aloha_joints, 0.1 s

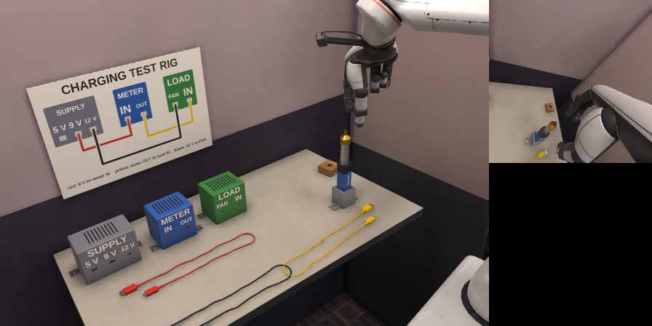R joints -7 -24 113 -56 84 37, 465 -50 279, 1 -1 -100, 66 -75 1, 60, tips 22 26 177, 34 106 178, 9 107 178, -14 58 90, -31 56 82. Torso joints 364. Camera -73 775 689, 66 -57 -48, -68 -73 -8
[-0.123, -0.419, 1.974, -0.983, 1.463, 0.642, 0.44, 0.022, 0.026, 0.177, 0.034, 0.106, 0.178, 0.009, 0.107, 0.178, -0.014, 0.058, 0.090, -0.031, 0.056, 0.082, 0.364]

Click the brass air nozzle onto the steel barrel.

[-0.131, -0.448, 1.983, -0.992, 1.498, 0.618, 0.44, 0.022, 0.026, 0.177, 0.034, 0.106, 0.179, 0.009, 0.107, 0.178, -0.014, 0.058, 0.093, -0.030, 0.056, 0.084, 0.364]
